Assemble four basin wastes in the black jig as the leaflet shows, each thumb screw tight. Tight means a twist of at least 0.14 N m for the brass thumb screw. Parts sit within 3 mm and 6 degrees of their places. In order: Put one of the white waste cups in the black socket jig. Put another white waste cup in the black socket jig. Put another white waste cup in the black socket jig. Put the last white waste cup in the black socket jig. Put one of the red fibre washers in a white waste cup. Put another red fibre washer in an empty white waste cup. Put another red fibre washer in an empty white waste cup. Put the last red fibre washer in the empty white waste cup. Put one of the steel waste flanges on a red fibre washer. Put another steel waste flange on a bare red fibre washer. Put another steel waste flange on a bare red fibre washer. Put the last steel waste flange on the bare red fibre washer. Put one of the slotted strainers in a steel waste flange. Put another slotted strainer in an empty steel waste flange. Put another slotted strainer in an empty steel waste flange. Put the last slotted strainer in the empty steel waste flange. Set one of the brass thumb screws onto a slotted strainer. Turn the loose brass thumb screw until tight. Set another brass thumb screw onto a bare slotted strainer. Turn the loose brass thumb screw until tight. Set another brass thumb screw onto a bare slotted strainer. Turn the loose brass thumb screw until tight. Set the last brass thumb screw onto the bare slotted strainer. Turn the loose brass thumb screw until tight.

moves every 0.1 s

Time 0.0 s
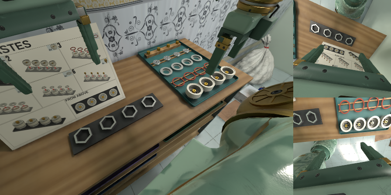C552 R556549320500600499577500563110e605477271 L464533292500600500423500436110e418487237 E460552

hold
B498499502
B494495508
R501499499 L501499499 B488489516
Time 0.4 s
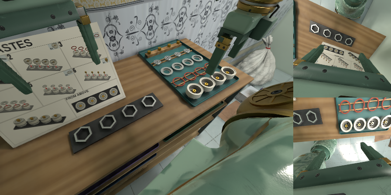C552 R556549320500600499578500563110e605477270 L464533292501600500423500436110e417487238 E460552

B481484524
B476480532
B472476538
B469473543
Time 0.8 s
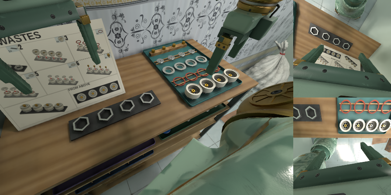C552 R556549320500600499578500563110e605477271 L464533292501600500423500436110e418487237 E460552

B466470546
B464468548
B463468549
B464469548
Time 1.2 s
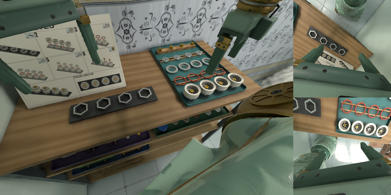C552 R556549320500600499578500563110e604477270 L464533292500600500423500436110e416487240 E460552

B466471545
B469473542
B473476537
B477480531
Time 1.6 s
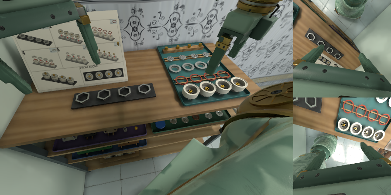C552 R556549320500600499578500563110e605477271 L464533292500600500423500436110e417487237 E460552

B482485523
B488490515
R499500500 B494496507
hold
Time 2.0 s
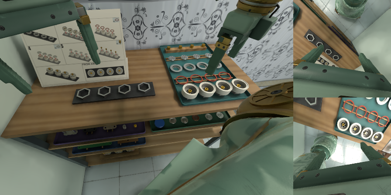C552 R556549320500600499577501563110e605477271 L464533292500600500423500436110e417487237 E460552

hold
hold
hold
R501498499 L501498499
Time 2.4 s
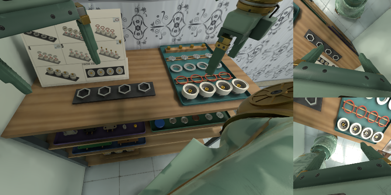C552 R556549320500600499577500563110e605477271 L464533292500600500423500436110e418487237 E460552

R500491499e501491498 L501491498e503491497
R501483499e501481498 L501482498e506481494
R501478498e500475499 L501477498501500501500e508477493
R500479499e499475500 L501479499e507479495
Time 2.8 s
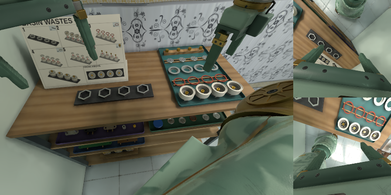C552 R554548322500600499578500563110e603477273 L463532294499600501423500436110e418486238 E460552

R499484501e499476503 L499485501e505482496
R499492501e499484504 L498493502499500499500e502490499
R499498500
hold
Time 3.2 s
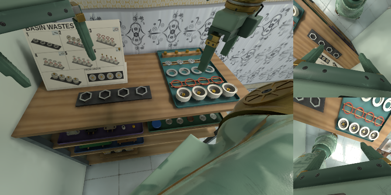C552 R552550324500600499578500563110e601475276 L461534296500600500423500436110e418486238 E460552

hold
hold
hold
L500500500
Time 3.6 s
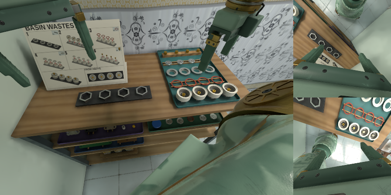C552 R552550324500600499578500563110e601475275 L461533296500600500423500436110e418486238 E460552

L501503500500501500500
L504506499500503499500
L507510499500504498500e495511506
L509514499500505498500e493517509
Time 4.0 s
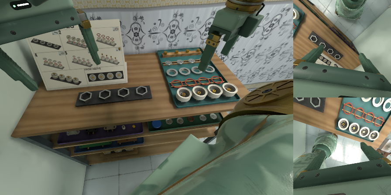C552 R552550324500600499578500563110e601475275 L463537296502600500420502440110e417488240 E460552

L511517499500507497500e493521512
L514519499500508496500e493524513
L518521498501509494500e491531514
L521522497502509493500e491535514
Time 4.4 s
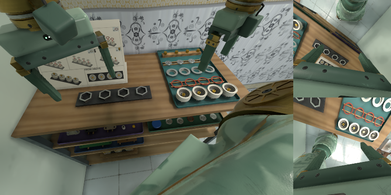C552 R552550324500600499578500563110e601475275 L469546295509600500413508450110e413499245 E460552

L522521497503510492500e491538512
L524519496505510490500e492543512
L527517496506509488500e493549511
L528513496507508486500e496552509
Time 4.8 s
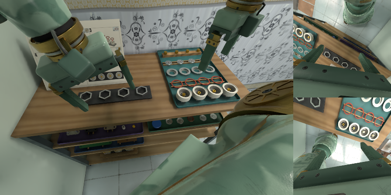C552 R552550324500600499578500563110e601475275 L481554294525597505410525464110e410518251 E460552

L526510497508506484500e497557505
L522507498508504482500e498560500
L514507498505501481500e499562495
L503510498501499480500e499563488
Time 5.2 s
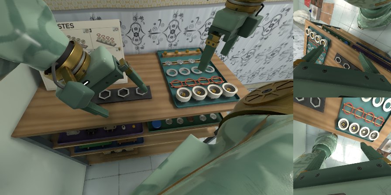C552 R552550324500600499578500563110e601475276 L488558293547587512417548472110e409544251 E460552

R500499500 L495516498498497480500e499564480
L489522498496496481500e502563474
L487526496496495482500e506561469
L486530494495493484500e509557465
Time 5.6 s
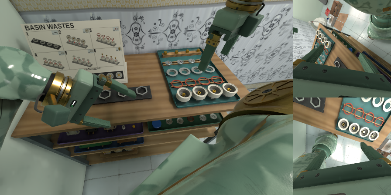C552 R552550324500600499578500563110e601475275 L484566292570571512436569465110e410571240 E460552

L485533492494492485500e513553461
L485535489494492486500e516548458
L486538486494492488500e518543455
L487540484493491490500e519537454
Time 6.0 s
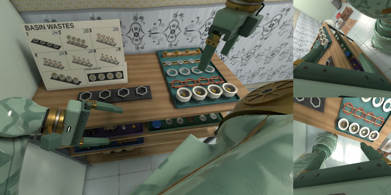C552 R552550324500600499578500563110e601475275 L477584287583554516460577450110e417593222 E460552

L488540481493491491500e520532454
L489539478493491492500e521526454
L491538475492492494500e521520455
L493536474492493495500e520515457
